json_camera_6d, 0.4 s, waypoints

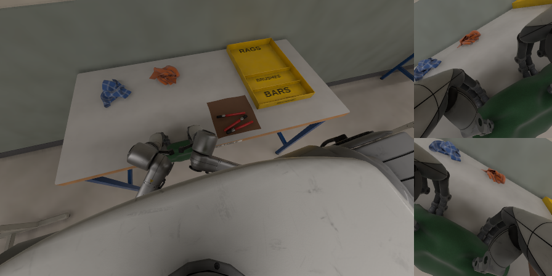R -74 19 706, -13 47 87, -25 -87 43, 34, tips 14 22 135, 26 73 136, 7 70 136, -11 43 69. L -199 46 693, 14 41 90, 24 87 -44, 33, tips 14 -21 135, 25 -72 136, 7 -69 136, -11 -44 71. Base. Camera 1462, 0 -44 -90
{"right": {"position": [-0.074, 0.019, 0.706], "rotation": [-0.960, 0.159, -0.228, -0.247, -0.866, 0.434], "gripper": 0.034, "thumb": [0.014, 0.022, 0.135], "index": [0.026, 0.073, 0.136], "middle": [0.007, 0.070, 0.136], "ring": [-0.011, 0.043, 0.069]}, "left": {"position": [-0.199, 0.046, 0.693], "rotation": [0.960, -0.279, -0.017, 0.244, 0.867, -0.435], "gripper": 0.033, "thumb": [0.014, -0.021, 0.135], "index": [0.025, -0.072, 0.136], "middle": [0.007, -0.069, 0.136], "ring": [-0.011, -0.044, 0.071]}, "base": [0.000, 0.000, 0.000]}

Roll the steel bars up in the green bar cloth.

{"right": {"position": [-0.074, 0.020, 0.708], "rotation": [-0.960, 0.159, -0.229, -0.247, -0.866, 0.435], "gripper": 0.016, "thumb": [0.016, 0.043, 0.130], "index": [0.025, 0.063, 0.133], "middle": [0.007, 0.059, 0.132], "ring": [-0.011, 0.043, 0.065]}, "left": {"position": [-0.198, 0.049, 0.695], "rotation": [0.960, -0.280, -0.017, 0.244, 0.864, -0.440], "gripper": 0.014, "thumb": [0.016, -0.044, 0.130], "index": [0.024, -0.060, 0.133], "middle": [0.006, -0.059, 0.132], "ring": [-0.011, -0.044, 0.067]}, "base": [0.000, 0.000, 0.000]}
